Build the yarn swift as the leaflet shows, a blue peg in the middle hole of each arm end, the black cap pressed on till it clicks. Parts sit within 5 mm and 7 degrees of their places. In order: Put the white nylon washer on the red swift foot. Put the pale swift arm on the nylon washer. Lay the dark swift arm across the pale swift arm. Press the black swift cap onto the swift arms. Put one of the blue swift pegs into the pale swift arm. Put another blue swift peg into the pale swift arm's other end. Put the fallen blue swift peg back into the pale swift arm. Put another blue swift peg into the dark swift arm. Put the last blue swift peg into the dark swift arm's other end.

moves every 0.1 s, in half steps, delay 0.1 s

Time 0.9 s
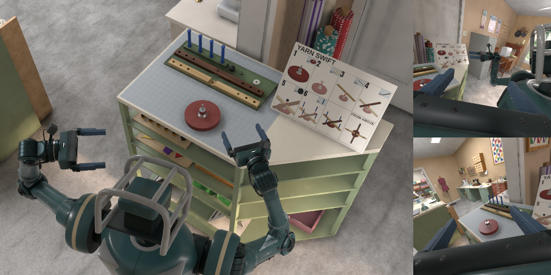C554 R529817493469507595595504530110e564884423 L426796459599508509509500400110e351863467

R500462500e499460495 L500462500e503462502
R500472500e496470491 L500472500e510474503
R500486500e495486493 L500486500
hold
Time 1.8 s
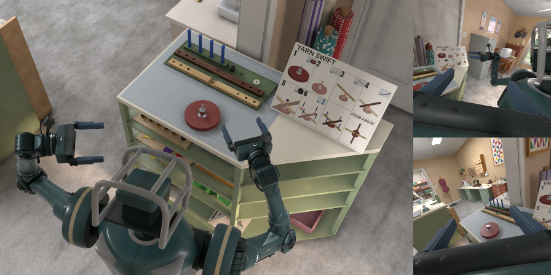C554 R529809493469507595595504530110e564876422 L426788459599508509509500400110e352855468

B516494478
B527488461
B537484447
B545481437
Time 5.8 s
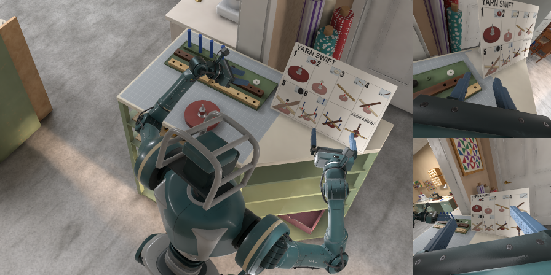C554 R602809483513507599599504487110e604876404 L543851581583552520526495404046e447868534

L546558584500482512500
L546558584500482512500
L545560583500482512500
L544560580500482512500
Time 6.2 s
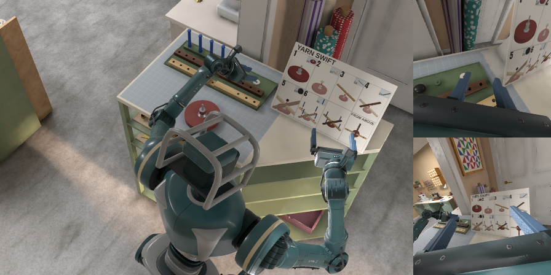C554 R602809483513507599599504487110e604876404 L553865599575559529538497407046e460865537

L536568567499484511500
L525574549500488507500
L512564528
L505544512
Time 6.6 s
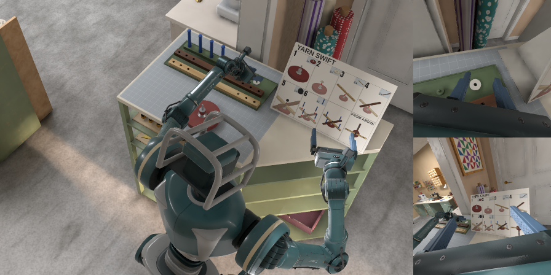C554 R602809483513507599599504487110e604876404 L559880611568565535546500411046e473862538

L501522503500498500500
hold
L500500500
hold
hold
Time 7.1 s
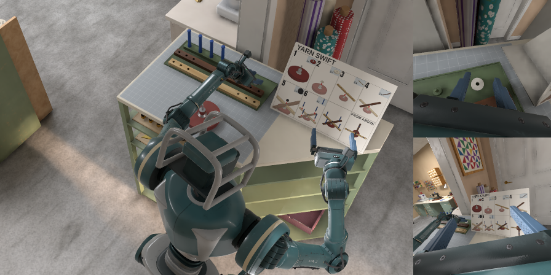C554 R602809483513507599599504487110e604876404 L560884611567564536547500412046e474863537

hold
L499498502
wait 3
L501508505
L501516510500502500500
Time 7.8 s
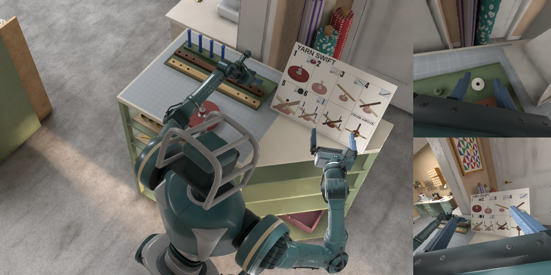C554 R602809483513507599599504487110e604876404 L560884612567564536547500412046e474863537

L502522508
L502524504
L500522500
L500514500
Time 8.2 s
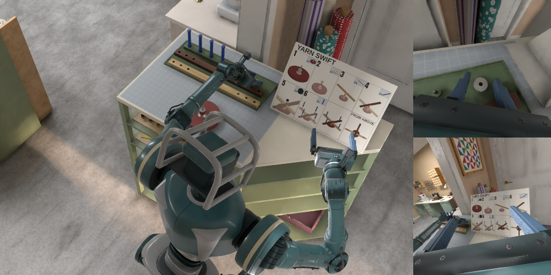C554 R602809483513507599599504487110e604876404 L560889613568564535546500411046e475863536

L500506500
hold
L500502500500500500460
L500500500500500500460e505506496
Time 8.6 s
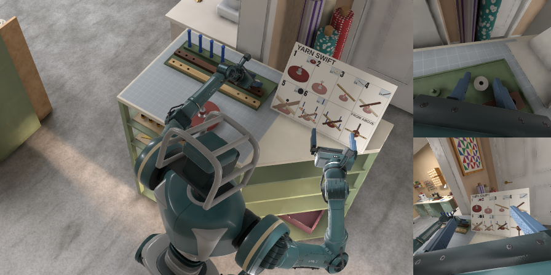C554 R602809483513507599599504487110e604876404 L560890613568564536546500411046e475864536

L500500500500500500460
L500500500500500500463
hold
hold
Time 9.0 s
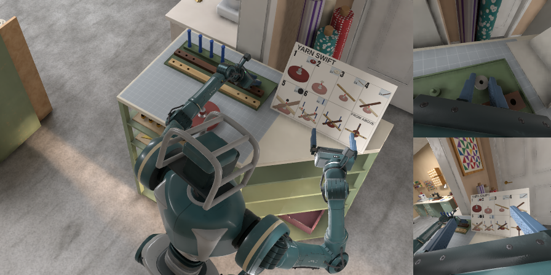C554 R602809483513507599599504487110e604876404 L560890613568564536546500411026e476864536

L500496500
L497476498
L491452492
L469436478500498500500
L447434460500496500500
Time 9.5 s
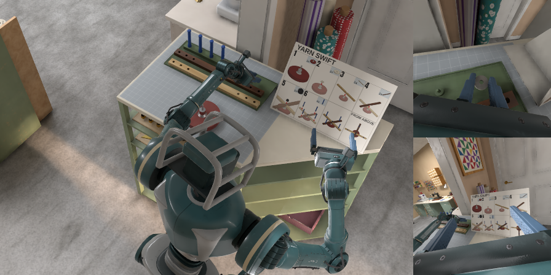C554 R602809483513507599599504487110e604876404 L558883612568564536547500412026e474864536

L427446447500494500500
L420462438498494499500
L416470433498496499500e404520479
L414470432500496500500
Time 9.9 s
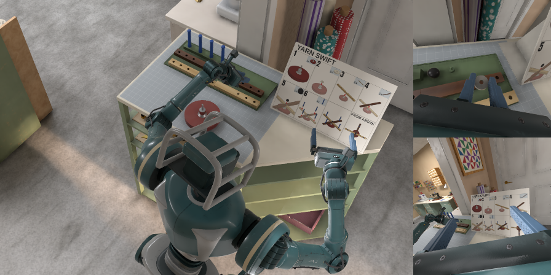C554 R602809483513507599599504487110e604876404 L543873600566564539550500414026e456867536

L413470434500494500500
L413472434499494502500
L413472434497496501500
L413470434500496500500e406484462
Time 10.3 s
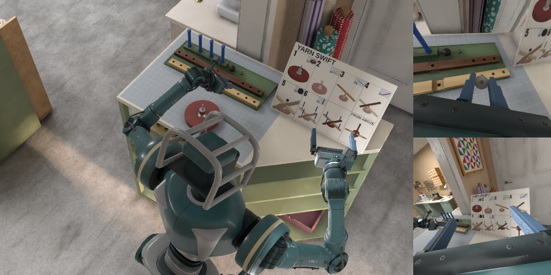C554 R602809483513507599599504487110e604876404 L525867586564564541554501416026e436868530

L414470432500494500500e415488456
L416476433500494500500e427500447
L424494440497496501500e445520439
L436518452497496501500
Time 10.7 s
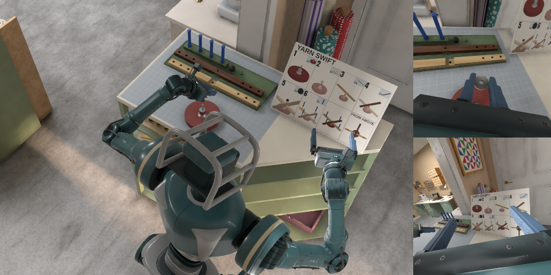C554 R602809483513507599599504487110e604876404 L507861572563564544557501418026e417866521

L460536473
L484540491
L497526501
hold
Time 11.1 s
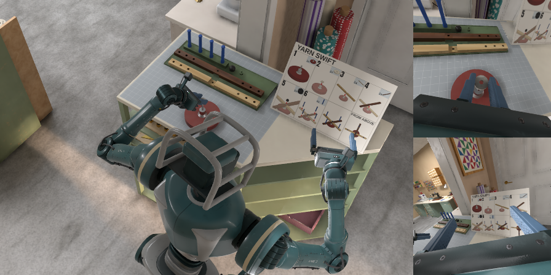C554 R602809483513507599599504487110e604876404 L501868567563564544558500418026e413873510

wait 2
L499502497
L498502496
L498502496
L499504497
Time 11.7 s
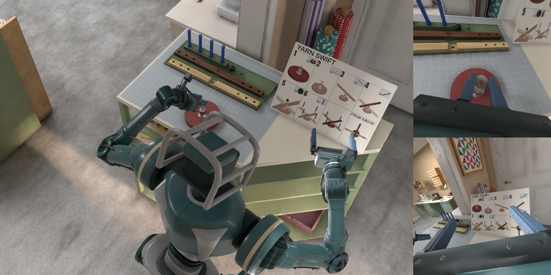C554 R602809483513507599599504487110e604876404 L500869566562564544558500418026e413874508

L500506500
L500508500
L500514500
L500518500
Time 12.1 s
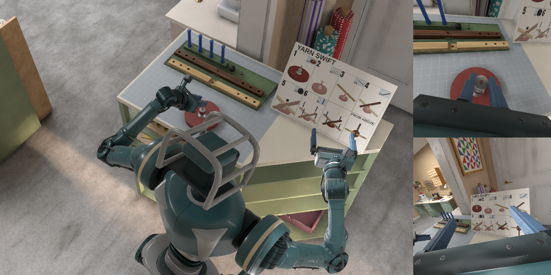C554 R602809483513507599599504487110e604876404 L500870566562565544558500418026e412875508

L500524500
L500528500
L500530500
L500528500
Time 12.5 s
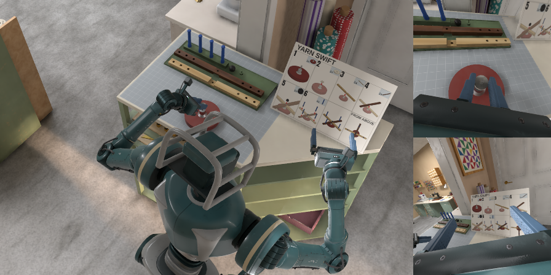C554 R602809483513507599599504487110e604876404 L500874566563564544558500418026e412877505

L500524500
L500516500
L500510500
L500504500500500500520
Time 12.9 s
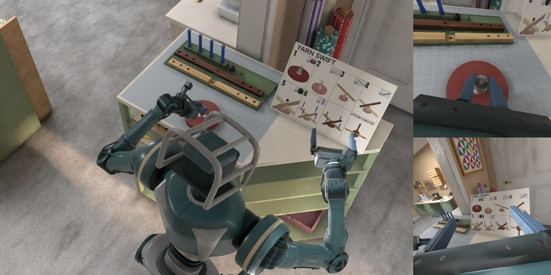C554 R602809483513507599599504487110e604876404 L500879566563564544558500418026e412879502

hold
hold
hold
L500496500
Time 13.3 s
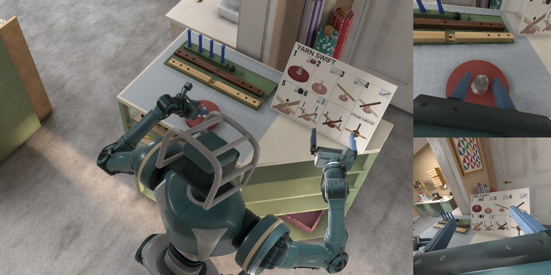C554 R602809483513507599599504487110e604876404 L500880566563564544558500418046e412879501

L500480500
L503460499500502500500
L510450494501512498500
L520454489502522497500
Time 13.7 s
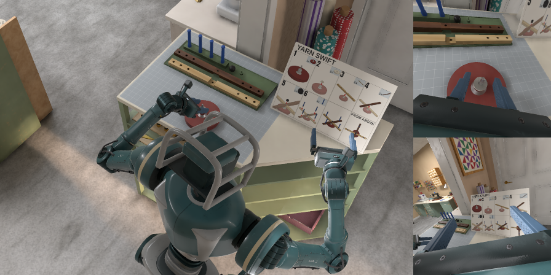C554 R602809483513507599599504487110e604876404 L500877566563564544558500418046e412877504

L527474485503528495500
L531496486504530493500
L532508484502532492500
L531508483502534492500
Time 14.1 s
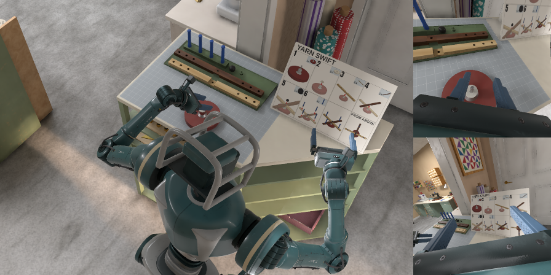C554 R602809483513507599599504487110e604876404 L506870563572561533541500409046e413875508

L529508482501532494500
L525508484503528495500
L520506489502522497500
L514504492502514497500
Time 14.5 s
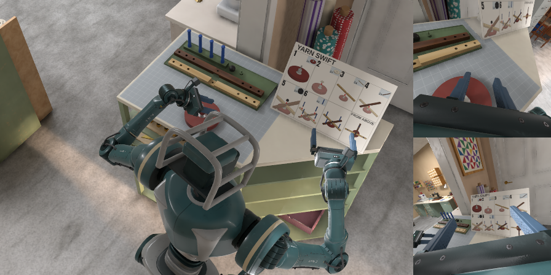C554 R602809483513507599599504487110e604876404 L512872560580557516519500402046e415875510

L506502497501506498500
L501502498
hold
hold
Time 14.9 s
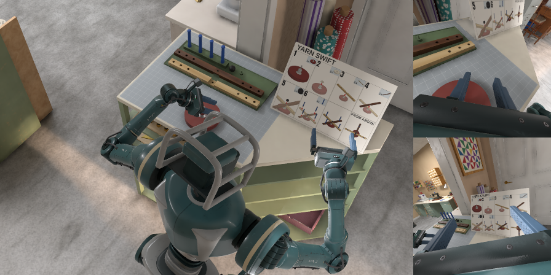C554 R602809483513507599599504487110e604876404 L513872559582556511513501401046e416875511

L500498500
R500492500e500492500 L500492500e502492501
R500480500e500480500 L500480500e502480501
R500466500e500466500 L500466500e500466500
R500454500e503454502 L500454500e501456503
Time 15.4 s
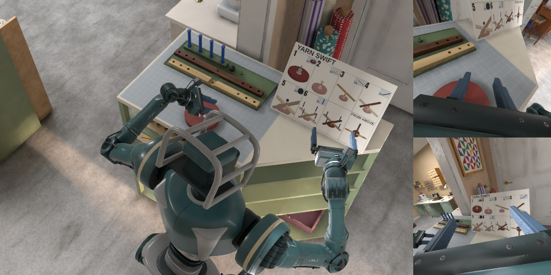C554 R602807483513507599599504487110e604874405 L513870559582556511513501401046e416873511

R500448500e506448506 L500446500e500452504
R500452500e503454502 L500452500e501454503
R500454500e502456501 L500456500e499456502
R500458500e500458500 L500458500e500458500
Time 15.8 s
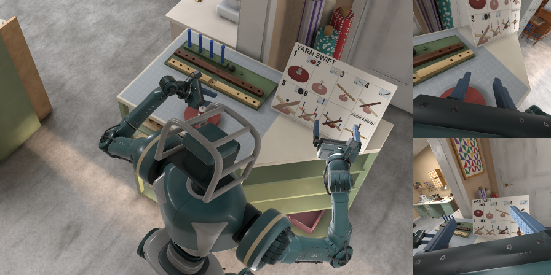C554 R602797483513507599599504487110e605864405 L513860559582556511513501401046e416864511

R500460500e500460500 L500460500e500458500
R500460500e498460499 L500460500e500460500
R500458500e500458500 L500460500e500460500
R500460500e500460500 L500460500e500460500
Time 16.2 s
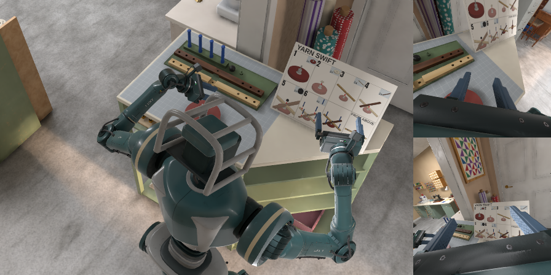C554 R602788483513507599599504487110e605855405 L513851559582556511513501401046e416855512

R500462500e498462499 L500462500e500460500
R500464500e497462498 L500462500e501460498
R500466500e494466494 L500468500e500462496
R500478500e492478493 L500480500e501472494
